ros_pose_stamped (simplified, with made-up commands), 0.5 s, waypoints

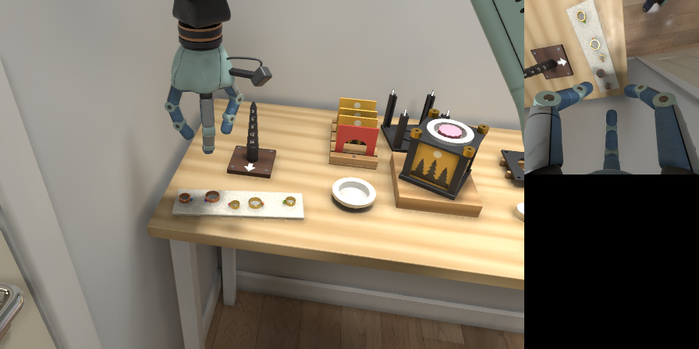R 514 83 171, 0 0 -100, -18 98 0, 49, tips 0 -39 147, 25 15 147, -26 15 147. Base. Camera -27 324 546, 66 -43 -61, -52 -85 3
pose: {position: {x: 0.5137, y: 0.0826, z: 0.1713}, orientation: {x: 0.089, y: -0.996, z: -0.002, w: 0.001}}
gripper: {position: 0.0495}
thumb: {thumb_x: 0.0000, thumb_y: -0.0392, thumb_z: 0.1468}
index: {index_x: 0.0255, index_y: 0.0148, index_z: 0.1469}
middle: {middle_x: -0.0255, middle_y: 0.0148, middle_z: 0.1469}
base: {forward: 0.0000, left: 0.0000, turn_left: 0.000}

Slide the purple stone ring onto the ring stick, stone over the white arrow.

pose: {position: {x: 0.5461, y: 0.0645, z: 0.0659}, orientation: {x: 0.102, y: -0.995, z: 0.000, w: -0.003}}
gripper: {position: 0.0180}
thumb: {thumb_x: 0.0000, thumb_y: -0.0258, thumb_z: 0.1457}
index: {index_x: 0.0176, index_y: 0.0100, index_z: 0.1447}
middle: {middle_x: -0.0177, middle_y: 0.0100, middle_z: 0.1447}
base: {forward: -0.0002, left: 0.0000, turn_left: 0.000}
